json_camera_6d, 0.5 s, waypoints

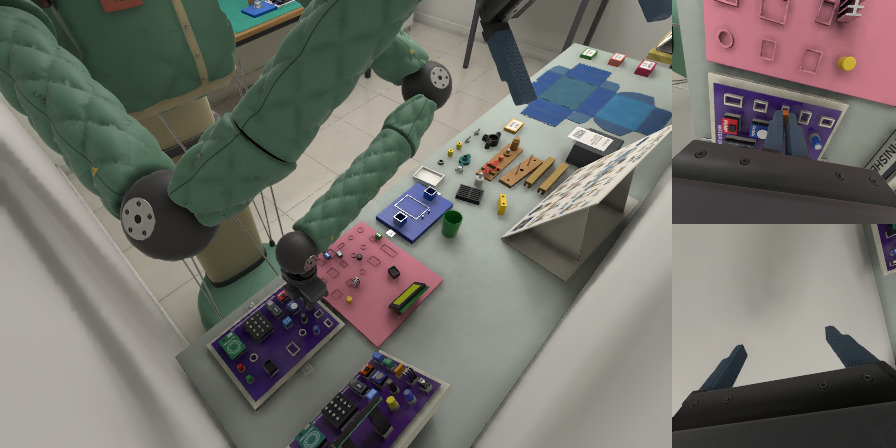R 200 -140 309, 31 95 -8, -28 17 94, 110. L -66 194 922, 7 65 76, 70 51 -50, 6. Camera 1649, -6 -65 -76
{"right": {"position": [0.200, -0.140, 0.309], "rotation": [-0.908, 0.271, -0.319, -0.280, 0.171, 0.945], "gripper": 0.110}, "left": {"position": [-0.066, 0.194, 0.922], "rotation": [0.715, -0.559, 0.420, 0.696, 0.513, -0.502], "gripper": 0.006}}

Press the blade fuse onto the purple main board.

{"right": {"position": [0.200, -0.139, 0.308], "rotation": [-0.908, 0.271, -0.319, -0.280, 0.171, 0.945], "gripper": 0.110}, "left": {"position": [-0.065, 0.203, 0.937], "rotation": [0.715, -0.561, 0.417, 0.696, 0.515, -0.500], "gripper": 0.000}}
